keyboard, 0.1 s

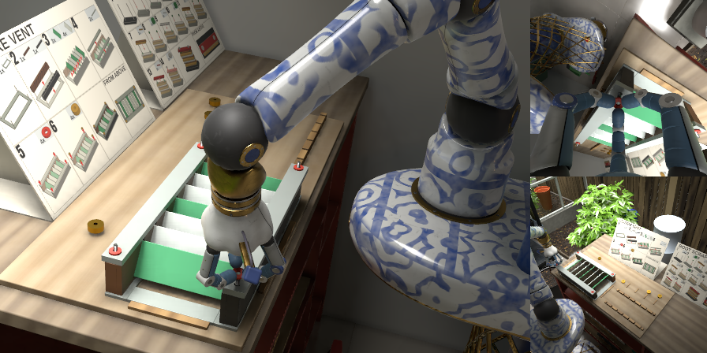R 19 607 757, 7 96 25, -96 0 28, 12, tips 0 -14 132, 11 7 132, -13 7 132. Camera 707, 5 51 86, 100 -9 0

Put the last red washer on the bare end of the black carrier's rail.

> f2 x12
